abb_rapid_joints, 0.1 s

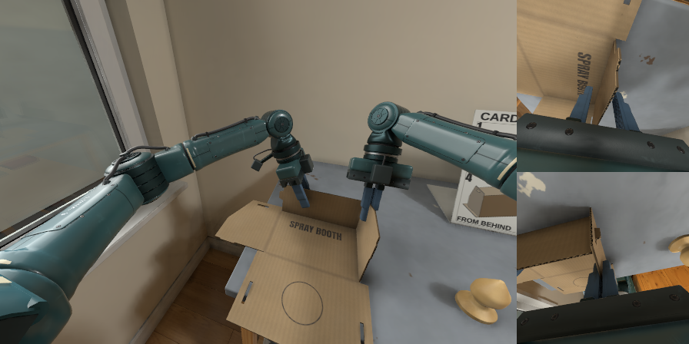R joints 97 9 -94 50 115 -112 45, 505 -78 87, -44 0 -90, -1 -100 0, 2. L joints 83 26 -72 75 97 -83 137, 550 59 65, 0 -43 -90, 100 0 0, 34. Torso joints 247. Base. Camera 113 31 398, 80 30 -52, 35 -94 0
T_ROB_R: MoveAbsJ [96.9,9.3,-93.6,50.1,115.1,-111.8,45.1], vmax, fine, tool0;
T_ROB_R: g_MoveTo 2.2;
T_ROB_L: MoveAbsJ [82.6,26.5,-72.0,75.5,97.1,-83.3,137.4], vmax, fine, tool0;
T_ROB_L: g_MoveTo 34.4;
Set_torso [247.1];
Set_base [0.0,0.0,0.0];

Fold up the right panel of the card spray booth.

T_ROB_R: MoveAbsJ [96.8,9.4,-93.6,50.1,115.1,-111.6,45.0], vmax, fine, tool0;
T_ROB_R: g_MoveTo 0.2;
T_ROB_L: MoveAbsJ [82.8,26.5,-72.0,75.3,97.1,-83.5,137.4], vmax, fine, tool0;
T_ROB_L: g_MoveTo 36.9;
Set_base [0.0,-0.1,0.0];
